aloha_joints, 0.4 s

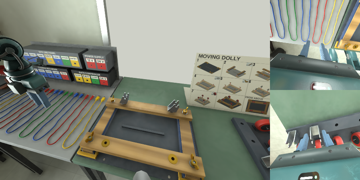R joints 84 101 -88 120 -91 86 -61, 299 -458 73, 0 0 -100, 98 -18 0, 47. L joints 99 73 -87 105 -85 100 17, 418 381 165, 0 0 -100, -25 -97 -1, 34. Torso joints 329. Base. Camera 116 4 466, 80 4 -60, 5 -100 0
[1.734, 1.275, -1.525, 1.827, -1.478, 1.753, 0.303, 0.31, 1.462, 1.766, -1.537, 2.099, -1.591, 1.497, -1.056, 0.42, 0.329, 0.000, 0.000, 0.000]

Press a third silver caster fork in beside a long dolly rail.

[1.734, 1.276, -1.525, 1.828, -1.478, 1.753, 0.303, 0.31, 1.414, 1.757, -1.586, 2.091, -1.632, 1.408, -1.051, 0.42, 0.329, 0.000, 0.000, 0.000]
